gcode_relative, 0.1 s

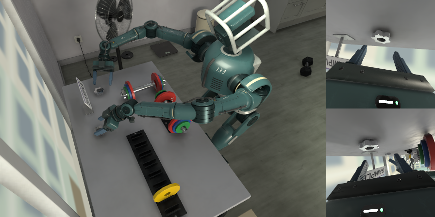R 630 -284 913, 39 75 -53, -89 45 -2, 75. L 724 -5 910, 68 -34 -65, 45 89 0, 75. Base. Camera 723 669 1732, -29 -59 -75, -90 44 1

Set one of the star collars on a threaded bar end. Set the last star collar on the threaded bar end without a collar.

T1 G91 G1 X7.1 Y-0.8 Z-3.1 A0.7 B-0.2 C-0.3 S74.8
